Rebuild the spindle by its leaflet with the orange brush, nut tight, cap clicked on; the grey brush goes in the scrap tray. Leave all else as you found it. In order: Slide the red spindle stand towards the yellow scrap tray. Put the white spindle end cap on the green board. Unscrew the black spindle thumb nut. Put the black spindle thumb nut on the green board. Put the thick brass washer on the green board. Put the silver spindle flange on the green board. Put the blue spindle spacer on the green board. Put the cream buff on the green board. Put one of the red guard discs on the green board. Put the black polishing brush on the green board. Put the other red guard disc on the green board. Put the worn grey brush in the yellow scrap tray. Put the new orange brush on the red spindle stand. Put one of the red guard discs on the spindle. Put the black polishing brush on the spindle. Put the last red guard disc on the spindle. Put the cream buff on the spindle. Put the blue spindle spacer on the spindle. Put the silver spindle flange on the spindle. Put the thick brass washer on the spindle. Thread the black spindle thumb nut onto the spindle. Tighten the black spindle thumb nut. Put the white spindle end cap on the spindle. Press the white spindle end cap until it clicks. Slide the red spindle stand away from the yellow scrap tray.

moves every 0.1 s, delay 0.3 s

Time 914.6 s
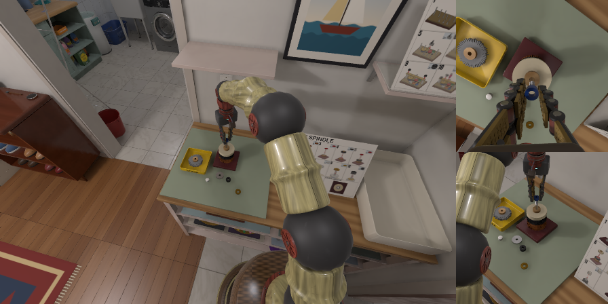C553 R500682408500600499593501537019e528567316

hold
hold
R501498499
hold
hold
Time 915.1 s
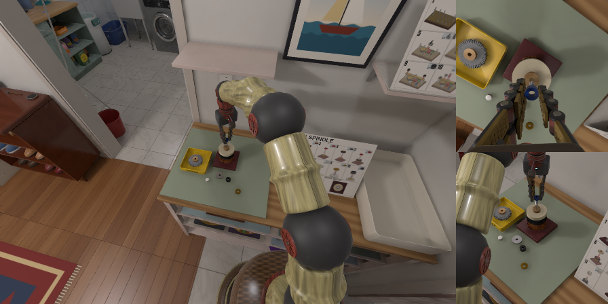C553 R500682408500600500593500537019e528567317

R500501499501500499500
R500504499501500498500
R500506498501500497500
R500505498501500498500
R500502498501500499500
hold
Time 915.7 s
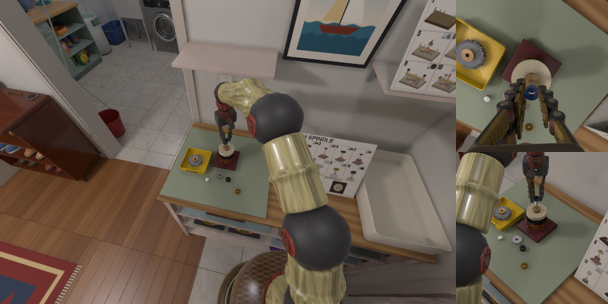C553 R500684408502600501593498537019e527568317

R501498499
hold
R501499499
R500504499
R500509498
R500513498
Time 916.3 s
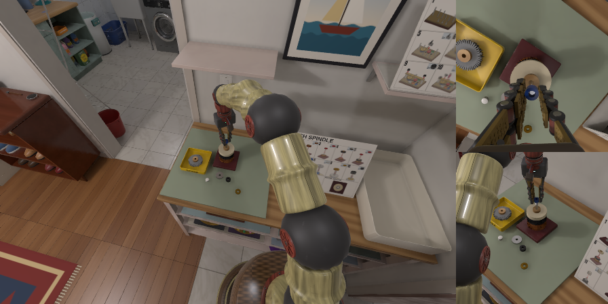C553 R500685408503600502593496537019e526569317

R500515498
R501515498499500502500
R501513499499500504500
R501510499
R501507498
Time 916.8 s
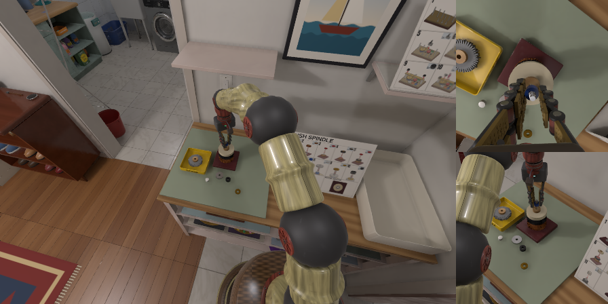C553 R500692408503600501593497537019e526572320

R501503498
hold
hold
R501499499500500500537
hold
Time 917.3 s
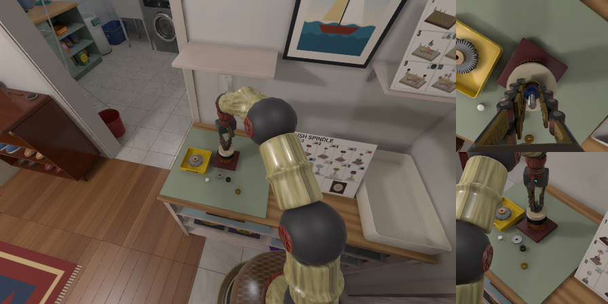C553 R500696408500600501593500537019e526573321

hold
hold
hold
hold
hold
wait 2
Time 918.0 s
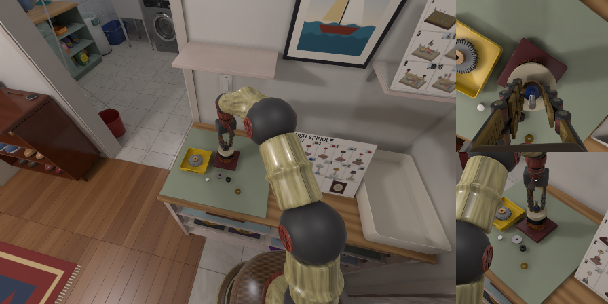C553 R500696408500600500593500537040e526574321

hold
R501494498
R501488499
R501475499
R501462499
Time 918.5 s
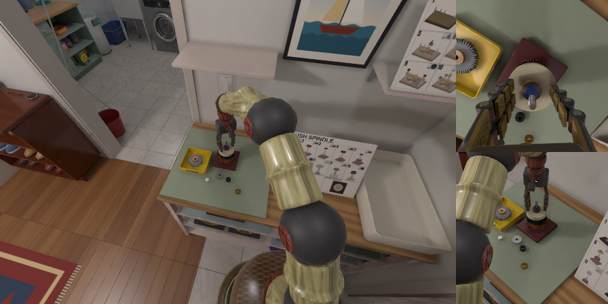C553 R500696408500600500593500537057e526573321

R500460495
R497470488
R493482478
R488492466
R486503458
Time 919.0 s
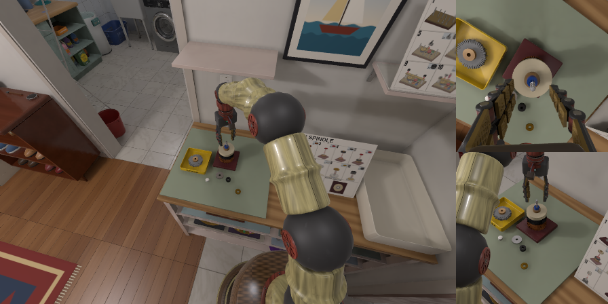C553 R499681406500600501593500537057e527565315

R487514456
R489526463
R492537474
R496545484
R498548489499500501500
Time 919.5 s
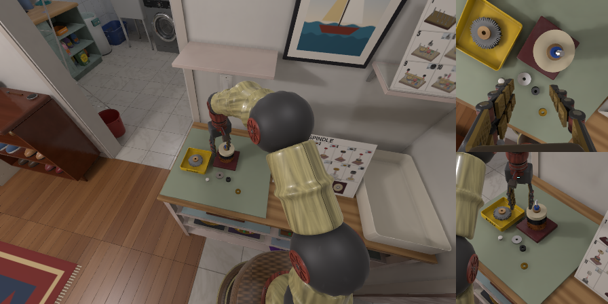C553 R492685387500600501593499537057e525559305

R499546493
R500543495
R501534497
R501522498
R501510500
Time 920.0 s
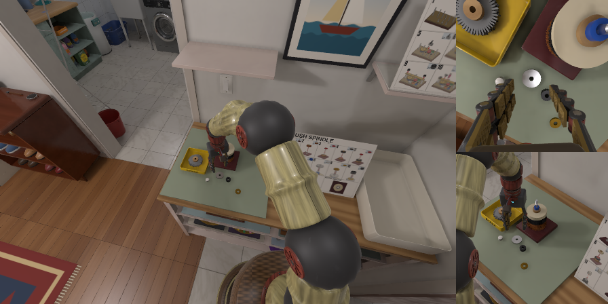C553 R490711382500600500593500536057e521569312

R501503499
hold
hold
hold
hold
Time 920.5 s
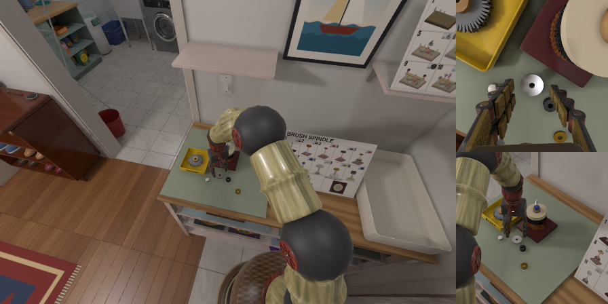C553 R490718382500600500593500536057e520573314

R501507499
R501516499
R502521498
R501518499
R501510499
hold
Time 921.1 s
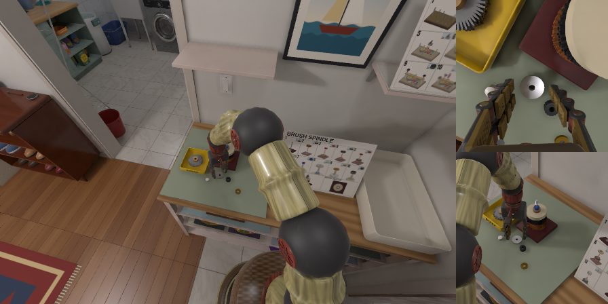C553 R491724382500600500593500536057e519577317

hold
R501499498500500500476
hold
hold
hold
hold
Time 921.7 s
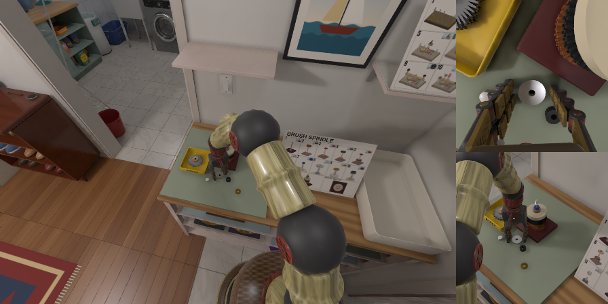C553 R491727382500600500593500536057e518579318

hold
hold
hold
hold
hold
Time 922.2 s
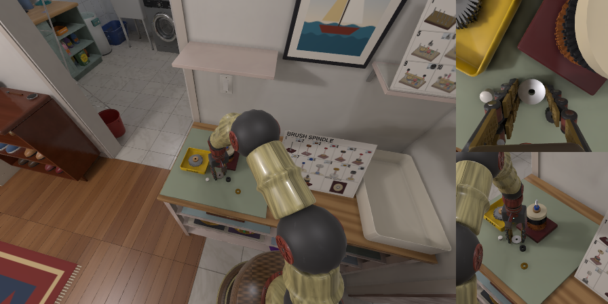C553 R491727382500600500593500536041e518579318

R501498500
R501492500
R501483500
R501467499
R501453499
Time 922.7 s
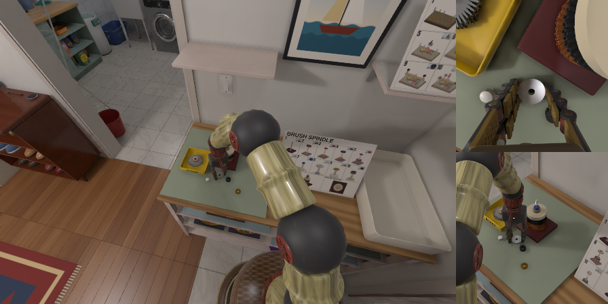C553 R491727382500600500593500536041e518578317

R502445502
R504443506
R505444512
R506447518
R509453526
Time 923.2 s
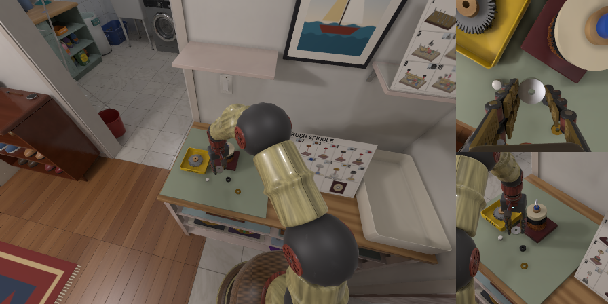C553 R491706383499600501593500537041e523565309

R513461533
R516478539
R517493542
R513501533
R508500520
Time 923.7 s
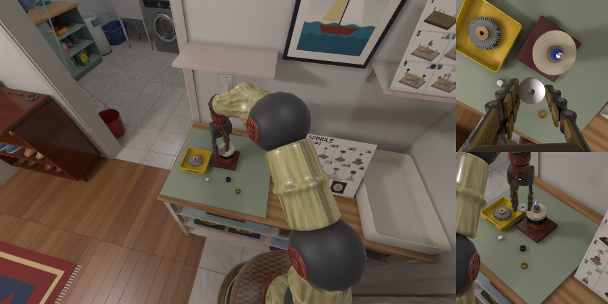C553 R495682396499600500593501537041e527562311

R504498507
hold
hold
R501499499
hold
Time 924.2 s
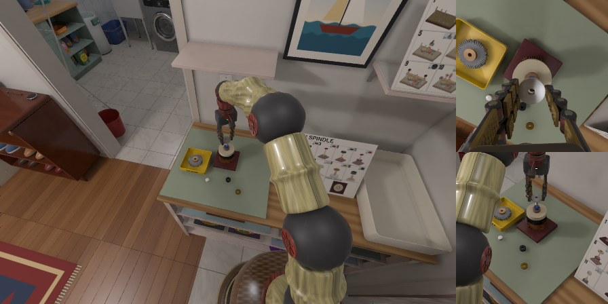C553 R500682408500600500593500537041e528567316

hold
R501500498501500498500
R501502497501500497500
R501505497502500497500
R500506498502500497500
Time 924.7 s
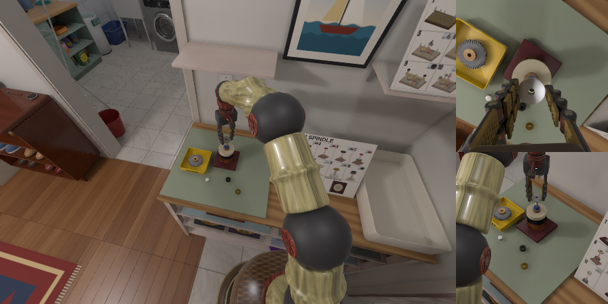C553 R500682408500600500593500537041e528567317

hold
hold
R501498499
hold
R501499499
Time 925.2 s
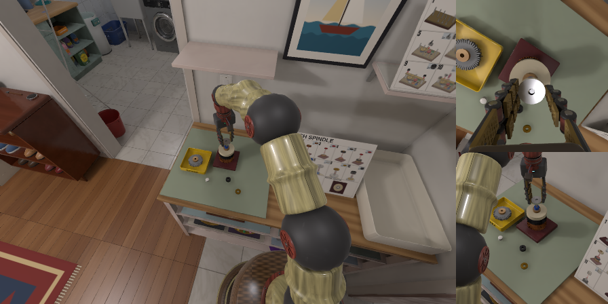C553 R500685408505600502593495536041e526568317

R501504499
R500509498
R500510498
R500509499
R501510499499500503500
R502511499498500505500
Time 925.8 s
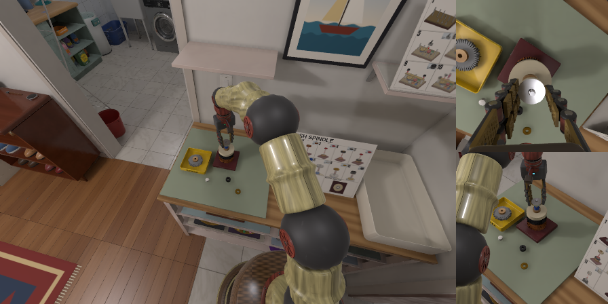C553 R500689408505600502593495536041e525570318

R502507499
hold
R501500499500500501500
hold
hold
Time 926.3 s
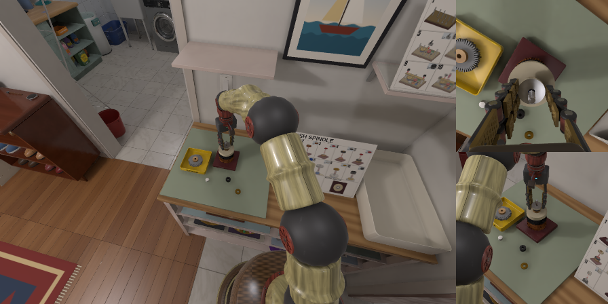C553 R500693408500600500593499536041e526572320

R501500499500500500511
hold
hold
hold
R501498498
hold
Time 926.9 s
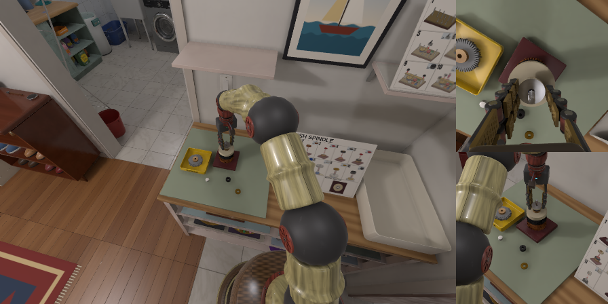C553 R500693409500600500593500536042e527573321

R501496498
R501492499
R501486499
R501475499
R502468497
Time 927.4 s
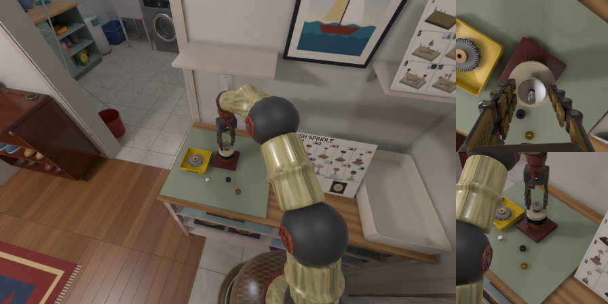C553 R500693408500600500593500536052e527572320

R504470491
R506477482
R510488467
R514496456
R516504450
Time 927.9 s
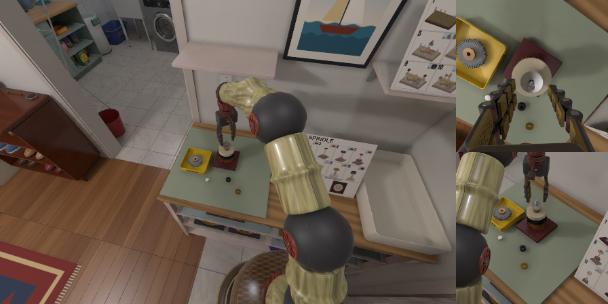C553 R501681406500600500593500537052e529564313

R516509449
R515517451
R514522454
R513527456
R513530458
